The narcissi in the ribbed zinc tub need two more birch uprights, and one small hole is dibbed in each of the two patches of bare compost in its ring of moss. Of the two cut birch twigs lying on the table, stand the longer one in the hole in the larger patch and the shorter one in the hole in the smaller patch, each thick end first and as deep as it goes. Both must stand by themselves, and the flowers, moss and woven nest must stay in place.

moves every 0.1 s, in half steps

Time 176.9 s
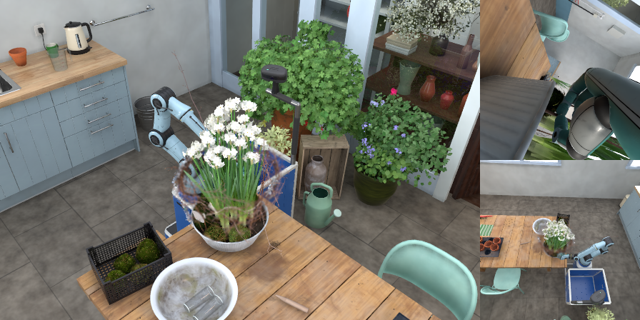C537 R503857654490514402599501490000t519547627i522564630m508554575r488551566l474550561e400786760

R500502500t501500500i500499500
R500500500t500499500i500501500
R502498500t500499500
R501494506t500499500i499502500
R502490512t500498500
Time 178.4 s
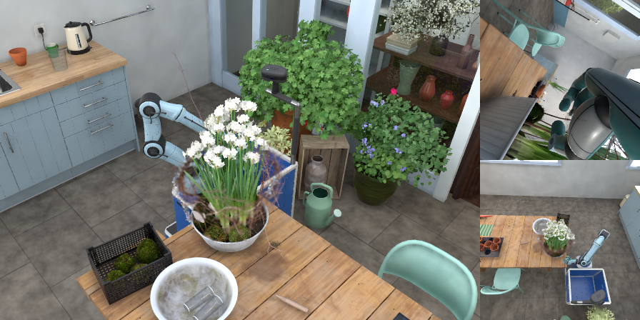C537 R504853683491515401600501491009t520537628i521575629m508552588r488547576l475546569e386783737

Rr500501502
hold
hold
R501498480500502500500
R502496460498504500500
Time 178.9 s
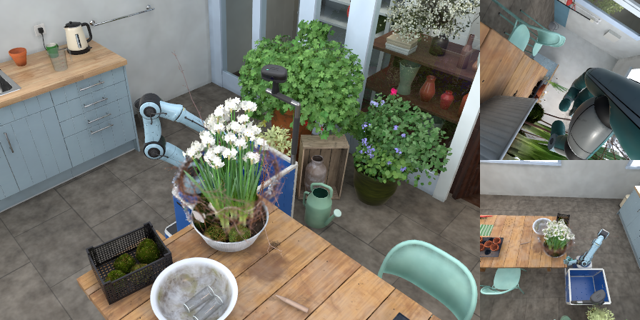C537 R504853684490515402599501490009t520537628i521575629m508552588r488548578l475546571e387783736

R505494430496508501500
R508494410492512501500e549496566
R510492392490518502500e580492557
R509494388485524504500e604488536
R505496400485526504500
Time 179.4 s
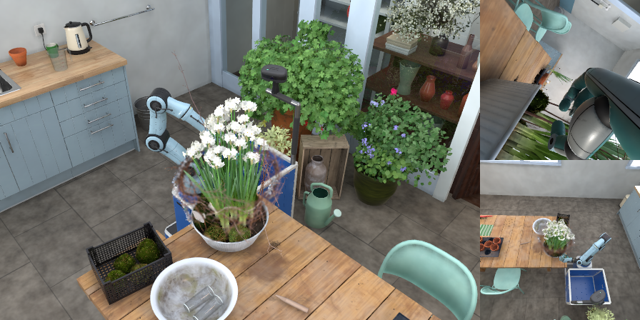C537 R504851665479509403598501479009t520537628i521575629m508552588r488548578l475546571e399781748

R500500421485524504500
R495500443488518502500
R492502458490512500500
R494502475
R498500488
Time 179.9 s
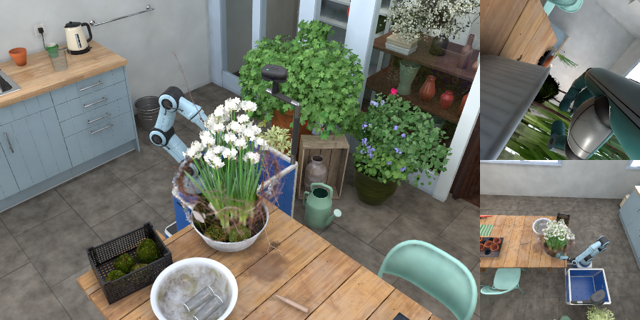C537 R503851652466501406594501466009t520537628i521575629m508552588r488548578l475546571e413779747

hold
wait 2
Rt500503500i500497500
Rt500504500i500495500
Rt500504500
Rt500503500i500495500
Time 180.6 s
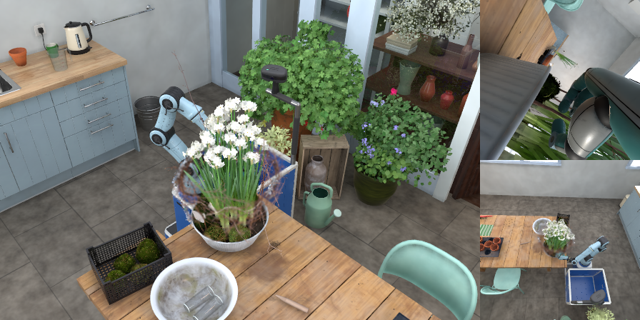C537 R503851652466500406594500466004t521540628i521571630m508552588r488548578l475546571e414779747

Rt500502500i501495500
Rt500502500i501495500
Rt500503500i501495500
Rt500504500i500495500
Rt500504500i499500500
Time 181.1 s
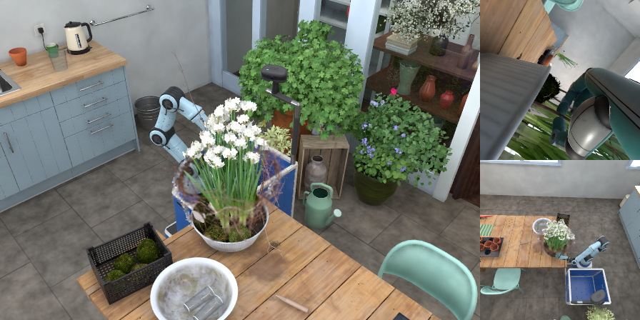C537 R503851652466500406594500466000t520544629i522565630m508552588r488548578l475546571e414779747

Rt500501499i500498499
Rt501505496i501494496m500500498r500500498l500500498
Rt501508495i502490494m500500496r500500496l501500497
Rt501510495i502489494
Rm500500496r500500496l501501497
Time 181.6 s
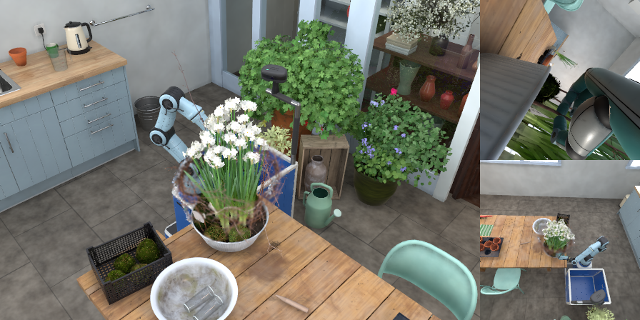C537 R503851652466500406594500466000t520545627i522564629m508552585r488548575l475546568e414779747

Rm500500496r500500497l501501497
Rt502510495r500500497
Rm500500496r500501497l500501497
hold
R500500502500496500500m500500496r500501497l500500497
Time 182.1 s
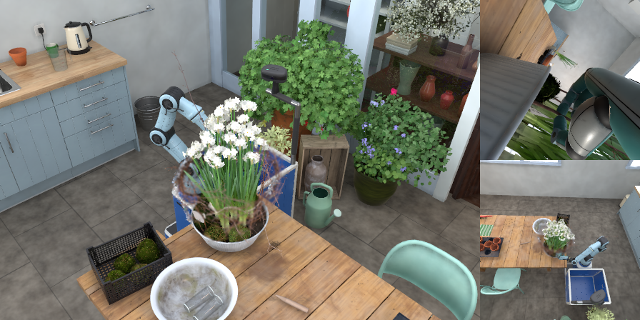C537 R503851652466500406594500466000t520545627i522563629m508552579r489548570l475548564e414779747

R500502502500488500500m500500497r499501497l500501497
R500502502500480500500
R500502502500474500500m500501498r499501498
R500502502500472500500
R500502502500472500500r500502499l500501500
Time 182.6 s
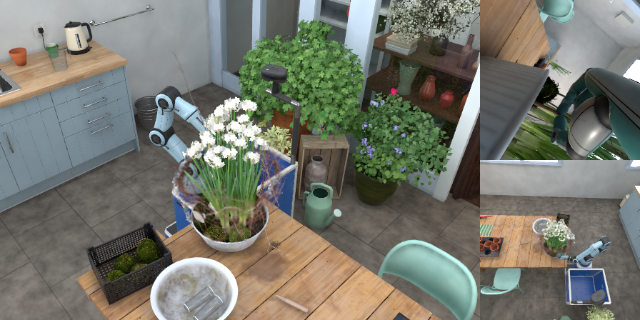C537 R504851652479500402598500479000t520546627i522563629m508553575r488549567l474549561e407781752

R500502502500472500500e460528551
R497502504500474500500e463532555
R497502504502478500500
hold
hold
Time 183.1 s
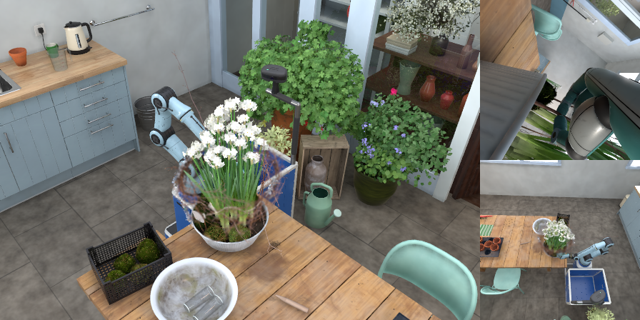C537 R504851652495501400600500495000t520546627i522564630m508553575r488551567l474550561e401786761

hold
R500502500500498500500
hold
hold
hold
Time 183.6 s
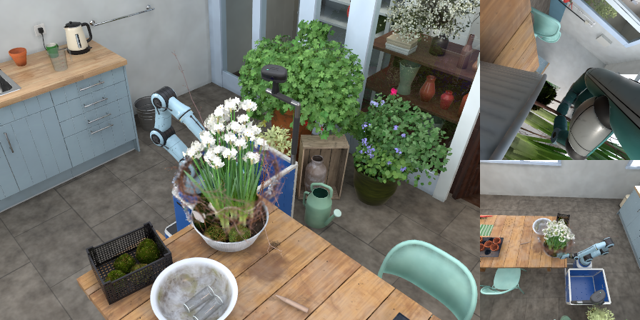C537 R504851652497501400600500497000t520546627i522564630m508553575r488551567l474550561e401787763

Rt502507497i502492495
Rt501502499i501497498
Rt500499500i500501500
hold
Rt500499500
Rt500499500i500500499
Rt500497499i499503499
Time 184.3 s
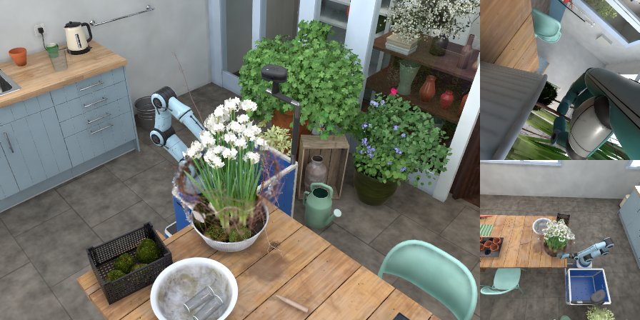C537 R504851652497501400600501497000t520544627i522566630m508553575r488551567l474550561e401787762

Rt500495500i499505500
Rt500496500i499504500
Rt501499501i500503500m500499505r500497503l500500503
R500500500m500499507r500498507l501497506
R500508500i500501500m499500507r500499505l501496505
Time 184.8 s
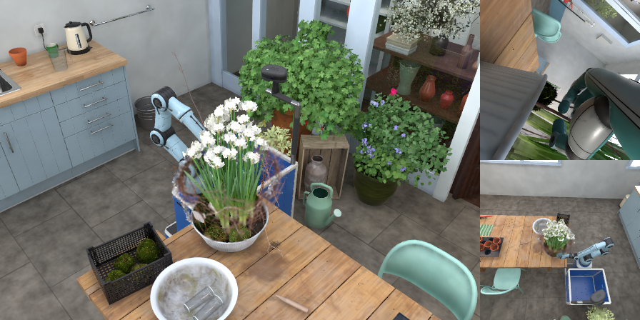C537 R504851652497501400600501497004t520540627i522571629m508552579r488549570l474549564e401787762

R498518502m499500507r500499503l501498505
R498528502m499500506r500500502l500500503
R498530502m500499504r500500502l500501503
R498524500m500500503r500500502l500500502
Rr500500502
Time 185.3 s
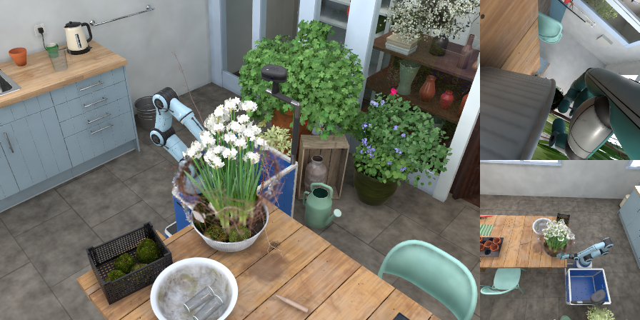C537 R504856652497501400600501497003t520540628i522571630m507551587r488548575l474547569e403787761

Rr500500502l501500501
Rr500500502l501500501
Rr500500502
Rr500500502
Rt500503500i500497500
Rt500505500i500495500
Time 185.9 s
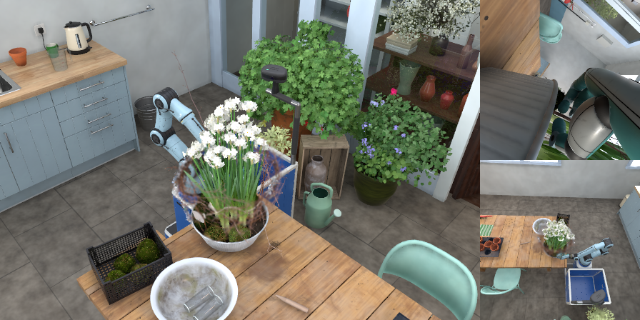C537 R504857652497501400600501497002t521542628i522570630m507552588r488548578l475547571e403788761

hold
Rt500504500i501495500
Rt500498500i501495500
Ri500495500
Rt500501499i500498499
